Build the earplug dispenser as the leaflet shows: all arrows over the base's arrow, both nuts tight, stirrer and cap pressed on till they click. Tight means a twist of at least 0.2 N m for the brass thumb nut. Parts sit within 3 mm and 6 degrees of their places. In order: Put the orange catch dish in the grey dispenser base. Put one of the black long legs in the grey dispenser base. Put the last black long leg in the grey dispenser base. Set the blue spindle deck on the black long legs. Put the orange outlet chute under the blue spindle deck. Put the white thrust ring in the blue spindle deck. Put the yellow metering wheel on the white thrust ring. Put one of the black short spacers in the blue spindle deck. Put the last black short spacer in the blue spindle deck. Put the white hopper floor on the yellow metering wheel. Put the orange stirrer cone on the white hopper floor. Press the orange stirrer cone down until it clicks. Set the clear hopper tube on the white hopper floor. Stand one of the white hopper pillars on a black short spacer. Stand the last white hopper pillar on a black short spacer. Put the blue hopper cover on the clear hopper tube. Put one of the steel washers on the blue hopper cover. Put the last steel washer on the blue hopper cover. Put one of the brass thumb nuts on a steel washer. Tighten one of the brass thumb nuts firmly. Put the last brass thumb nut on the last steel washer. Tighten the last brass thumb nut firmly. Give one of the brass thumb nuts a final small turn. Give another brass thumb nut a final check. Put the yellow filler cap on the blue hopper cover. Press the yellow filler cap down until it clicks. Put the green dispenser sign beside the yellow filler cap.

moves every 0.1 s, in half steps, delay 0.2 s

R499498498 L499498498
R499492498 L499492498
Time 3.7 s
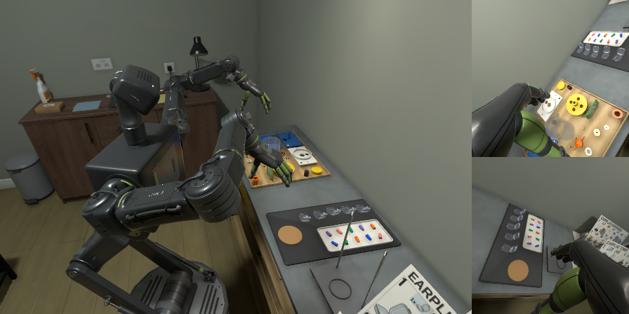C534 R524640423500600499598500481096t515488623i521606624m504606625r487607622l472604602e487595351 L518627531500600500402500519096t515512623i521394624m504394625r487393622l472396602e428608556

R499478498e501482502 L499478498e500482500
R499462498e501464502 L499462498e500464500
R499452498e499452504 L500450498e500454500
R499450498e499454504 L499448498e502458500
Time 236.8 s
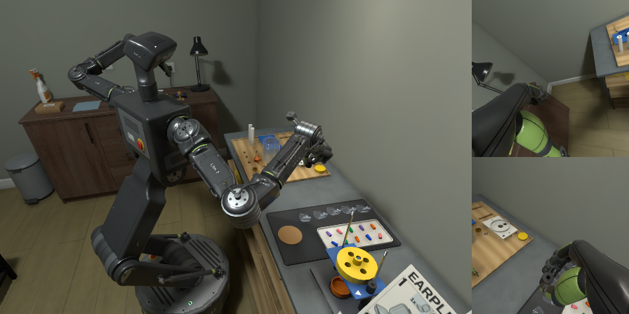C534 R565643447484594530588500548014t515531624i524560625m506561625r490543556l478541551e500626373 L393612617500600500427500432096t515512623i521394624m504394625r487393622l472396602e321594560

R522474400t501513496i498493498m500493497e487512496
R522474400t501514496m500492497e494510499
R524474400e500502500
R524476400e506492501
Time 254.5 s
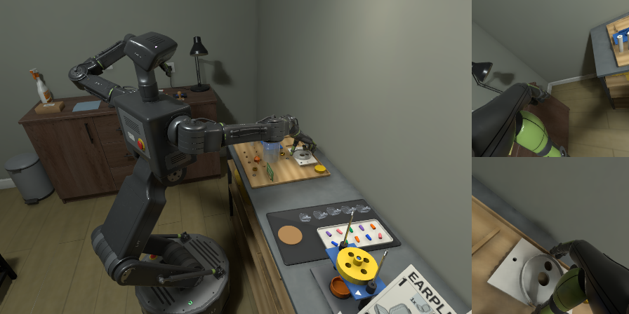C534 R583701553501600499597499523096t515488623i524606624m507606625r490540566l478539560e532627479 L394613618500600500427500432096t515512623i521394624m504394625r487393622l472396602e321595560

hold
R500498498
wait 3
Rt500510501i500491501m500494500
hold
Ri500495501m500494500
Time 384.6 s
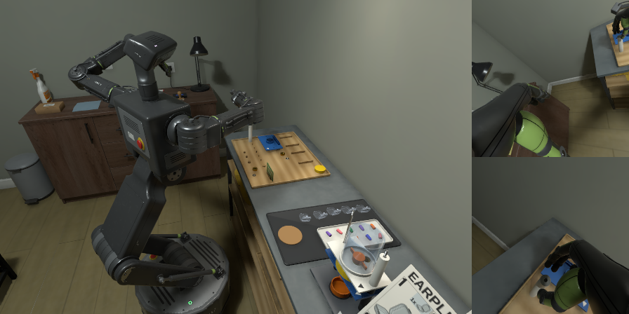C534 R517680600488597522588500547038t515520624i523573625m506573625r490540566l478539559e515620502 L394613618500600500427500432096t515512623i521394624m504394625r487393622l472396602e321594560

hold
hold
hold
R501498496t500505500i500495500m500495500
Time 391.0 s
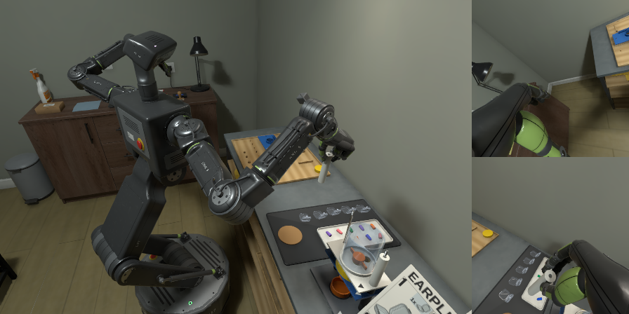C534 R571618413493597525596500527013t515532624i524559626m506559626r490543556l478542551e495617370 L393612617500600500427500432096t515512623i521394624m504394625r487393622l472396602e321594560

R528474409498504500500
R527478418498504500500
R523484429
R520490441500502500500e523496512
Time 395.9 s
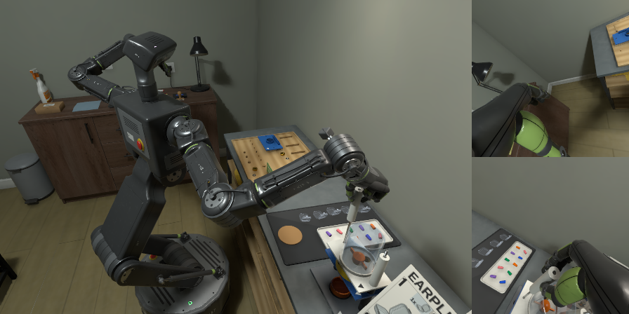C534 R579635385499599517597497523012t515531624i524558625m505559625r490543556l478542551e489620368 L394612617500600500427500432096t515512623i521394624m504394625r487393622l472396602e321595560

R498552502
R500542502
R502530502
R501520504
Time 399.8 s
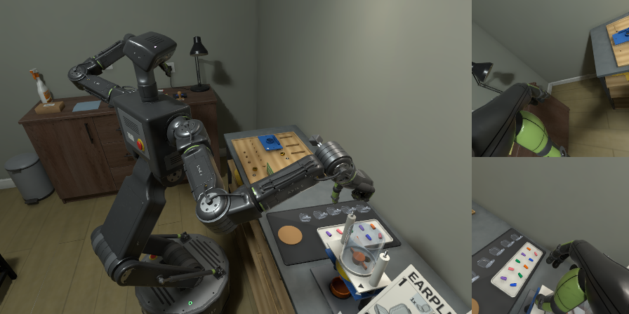C534 R576640401499599516595496532056t515511624i523582626m506582625r490540566l478539559e487622367 L393612617500600500427500432096t515512623i521394624m504394625r487393622l472396602e321595560

R483524607500482498500e518502507
R483524607500482498500e522500508
R483526607498482498500
R483526607498484498500
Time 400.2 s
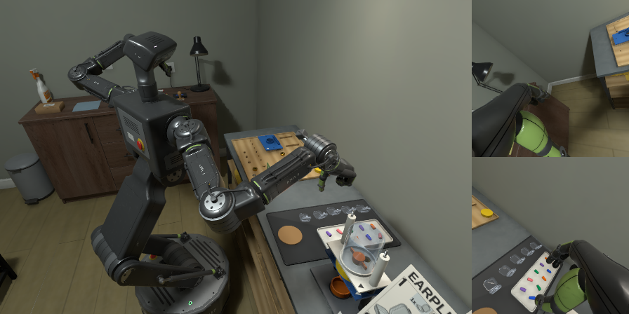C534 R572646423497599514590496544056t515511624i523583626m506582625r490540566l478539559e491622369 L393612617500600500427500432096t515512623i521394624m504394625r487393622l472396602e321594560

R483526607498484498500
R483526607498482498500
R483526605498482498500
R483526605500484498500
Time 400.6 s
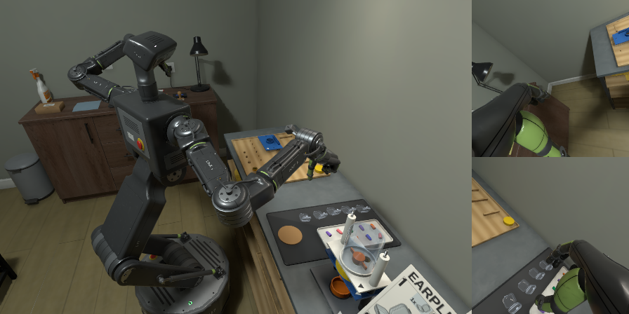C534 R568652449497599511582496556056t515511624i523583626m506582625r490540566l478539559e500618373 L393612617500600500427500432096t515512623i521394624m504394625r487393622l472396602e321594560

R483526605500484498500
R483526607498482498500
R483526605498482498500
R483526605500482498500
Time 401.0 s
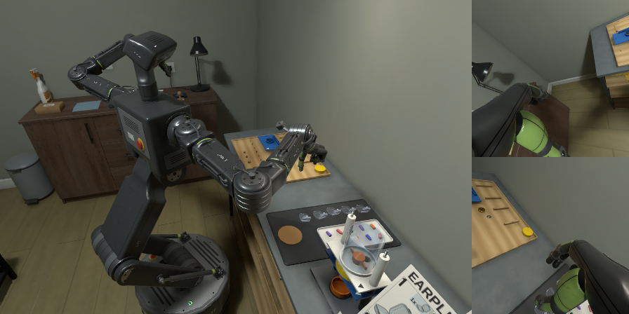C534 R565658468497599510576496565056t515511624i523583626m506582625r490540566l478539559e514613382 L393612617500600500427500432096t515512623i521394624m504394625r487393622l472396602e321594560

R483524603500484498500
R483524605498484498500
R483526605498484498500e557486587
R483526605500482498500e549482590
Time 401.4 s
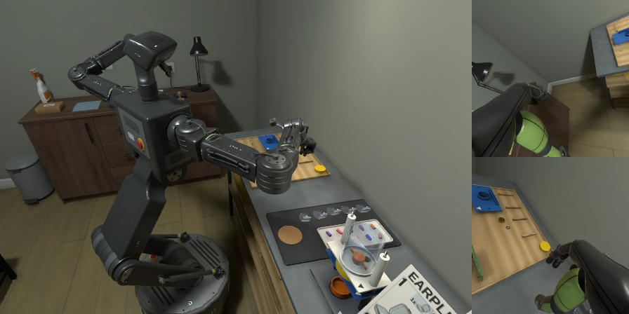C534 R560664494496600507565497576056t515511624i523583626m506582625r490540566l478539559e528611397 L393612617500600500427500432096t515512623i521394624m504394625r487393622l472396602e321594560

R483524603499482496500e544488596
R482524601497484496500e538502595
R482522601500484498500e530504598
R482526601500484498500e523502603
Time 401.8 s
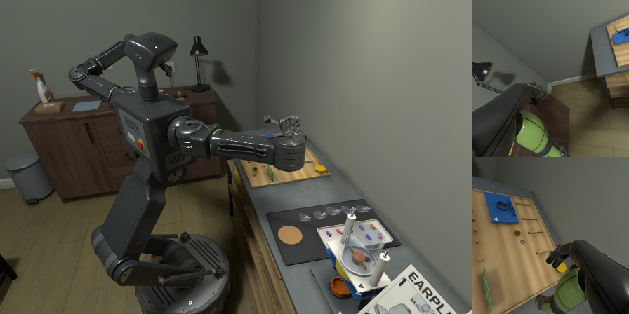C534 R557669514497600505556497583056t515511624i523583626m506582625r490540566l478539559e538609418 L394612617500600500427500432096t515512623i521394624m504394625r487393622l472396602e321594560

R482526601498484498500
R482524601498482498500
R483524603500482498500
R482524601500484498500
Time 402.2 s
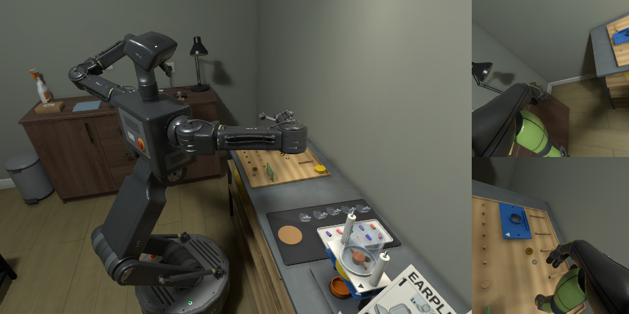C534 R553676539497600502543499590056t515511624i523583626m506582625r490540566l478539559e542610441 L394613617500600500427500432096t515512623i521394624m504394625r487393622l472396602e321595560

R482524601500484498500
R484526601500482498500
R484526599499482496500e469524605
R484524599499484496500e459526605
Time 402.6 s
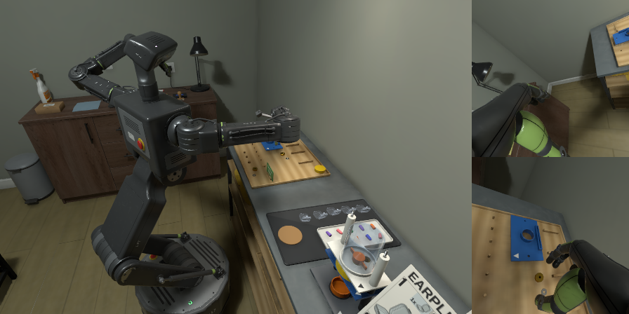C534 R549682561498600501531500595056t515511624i523583626m506582625r490540566l478539559e540615463 L393613618500600500427500432096t515512623i521394624m504394625r487393622l472396602e321595560

R486522590500486498500e452530601
R488524579500486498500
R492522567502488498500
R493524550502492498500
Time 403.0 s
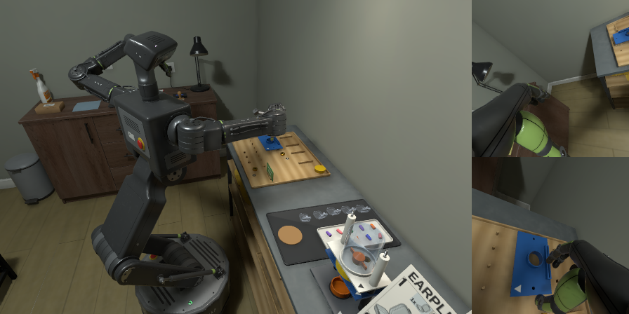C534 R546688582499600499520501598056t515511624i523583626m506582625r490540566l478539559e529622485 L393613618500600500427500432096t515512623i521394624m504394625r487393622l472396602e321594560

R497522529500496498500
R499520514500498498500
hold
R500502500
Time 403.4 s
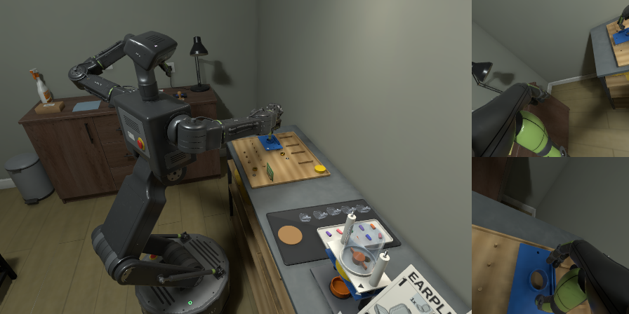C534 R544692590500600499516501599056t515511624i523583626m506582625r490540566l478539559e520627496 L393613618500600500427500432096t515512623i521394624m504394625r487393622l472396602e321594560

R502496498502500500500
hold
hold
hold
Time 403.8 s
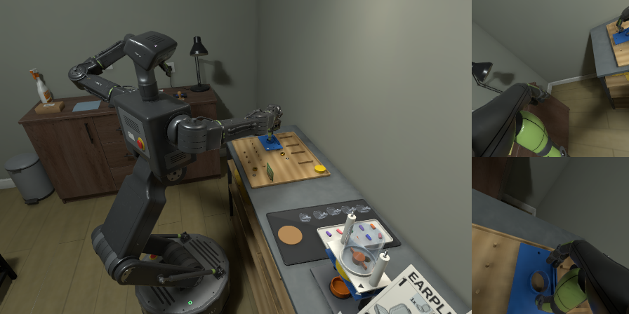C534 R544693590500600499515501599056t515511624i523583626m506582625r490540566l478539559e519628496 L394613617500600500427500432096t515512623i521394624m504394625r487393622l472396602e321594560

hold
R499498494
R499498492
R501496492
hold
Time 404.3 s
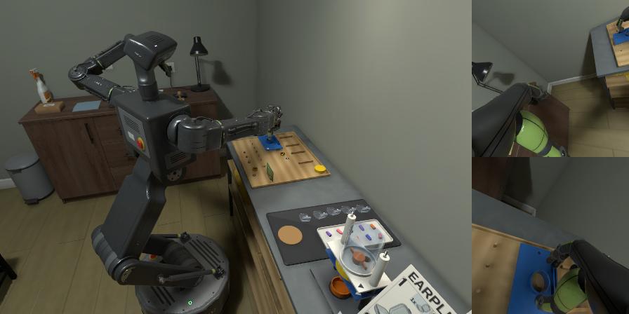C534 R544693590500600499516501599056t515511624i523583626m506582625r490540566l478539559e520628495 L393613618500600500427500432096t515512623i521394624m504394625r487393622l472396602e321594560

hold
hold
R498508498
R497518496
R497526496
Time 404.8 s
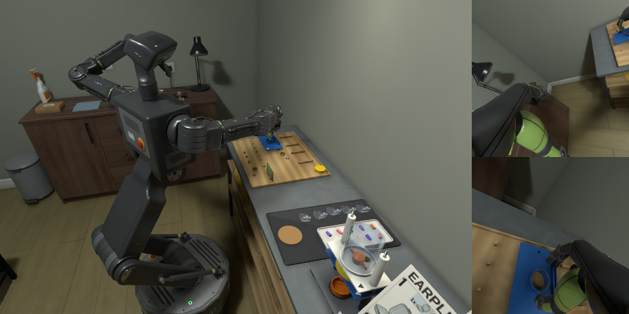C534 R545693589500600499515501599056t515511624i523583626m506582625r490540566l478539559e520628495 L393613618500600500427500432096t515512623i521394624m504394625r487393622l472396602e321594560

R500528498
R500524498
R502514498
R499506496
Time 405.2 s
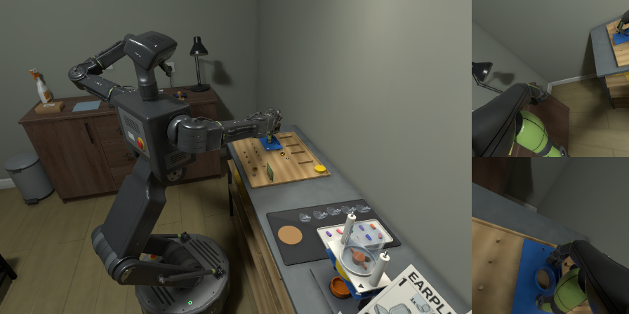C534 R544699589500600499515501599056t515511624i523583626m506582625r490540566l478539559e518632497 L394613618500600500427500432096t515512623i521394624m504394625r487393622l472396602e321594560

hold
R499500496
Ri500499500
Rt500506500i500495500m500495500
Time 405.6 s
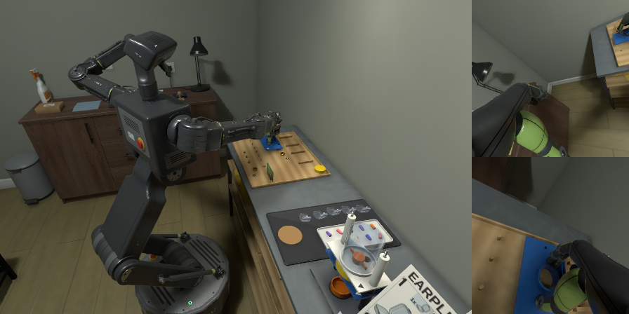C534 R544701589500600500515500599056t515511624i523583625m506583625r490540566l478539559e517632497 L393613617500600500427500432096t515512623i521394624m504394625r487393622l472396602e321594560

hold
Rm500495500
Rt500504500i500495500m500495500
Rt500504500i500495500m500495500
Ri500495500m500499500
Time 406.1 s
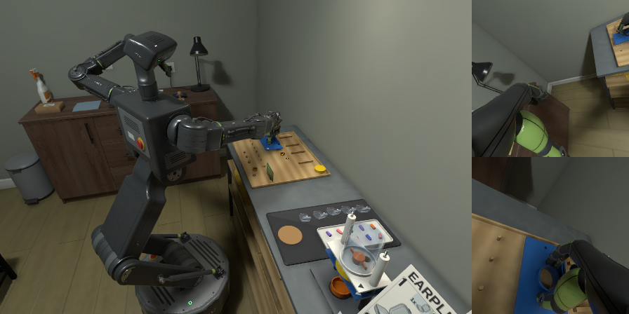C534 R544701590500600500515500599047t515516624i523579626m506577625r490540566l478539559e517632497 L393613618500600500427500432096t515512623i521394624m504394625r487393622l472396602e321594560

Rt500504500i500495500m500501500
Rt500499500i500494500
Rt500503500i500498500m500498500
Rt500510498i499495499m500493499r500500498l501500499
Rt501519496i499492498m500490498r500500497l501500497
